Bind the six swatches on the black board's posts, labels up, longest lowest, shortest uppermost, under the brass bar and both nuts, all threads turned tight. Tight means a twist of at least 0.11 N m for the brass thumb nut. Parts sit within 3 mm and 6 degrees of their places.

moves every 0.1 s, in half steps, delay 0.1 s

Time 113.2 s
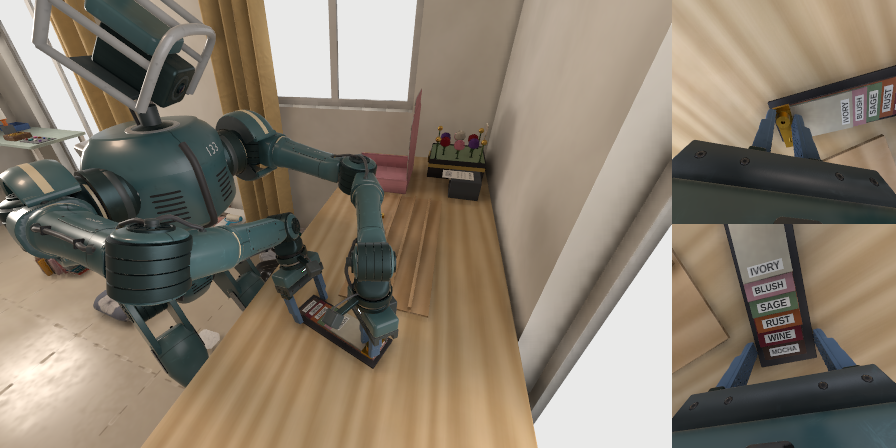C533 R481638376523596483439500421080e442554321 L513630346500600500452500588024e510571420

L500500500498388502500
L500500500500390500500
L500500500500390500500
L500500500498390500500
L500500500498388500500e498516502
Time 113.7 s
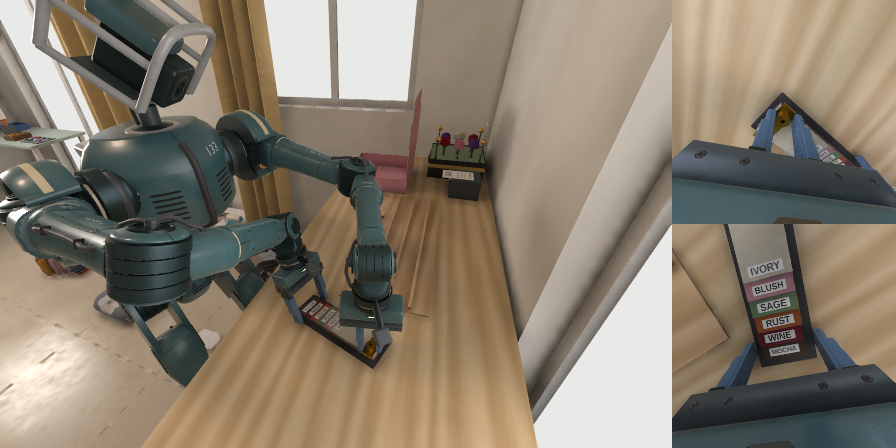C533 R481638376523596483439500421080e442554321 L512630346500600500400500503024e510572420

L500500500500388500500
L500500500500390502500
L500500500498390500500
L500500502498390500500
L500500500500394500500
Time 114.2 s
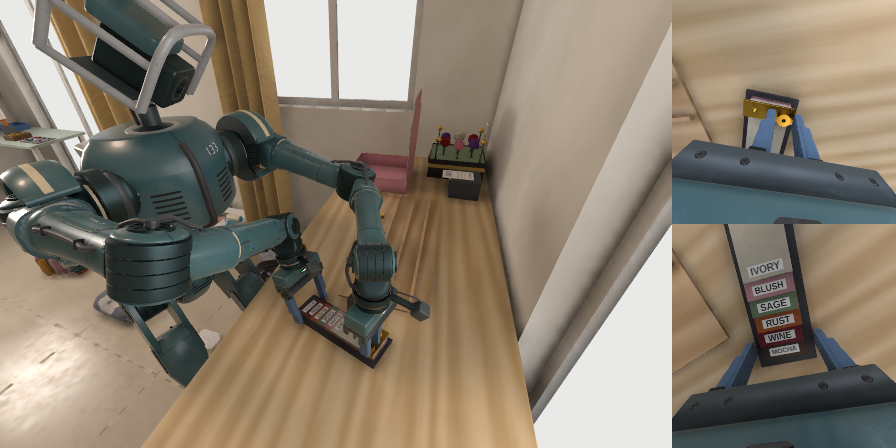C533 R481638376523596483439500421080e442554321 L513630346500600500447500415024e509576420

L500500500500408502500
L500500500500428500500
L502500502500458500500
L500500500
hold
